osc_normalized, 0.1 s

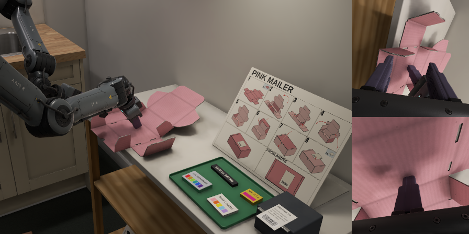R 631 8 19, 44 19 -88, 0 98 21, 0. L 478 95 88, 81 5 -58, 58 12 81, 60. Base. Camera -17 -1141 726, 52 72 -46, 82 -57 3

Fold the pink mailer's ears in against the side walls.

[0.000, 0.000, 0.000, 0.000, 0.000, 0.000, 0.99, 0.023, 0.009, -0.035, 0.029, -0.032, -0.053, -0.28, 0.000, 0.000, 0.000]
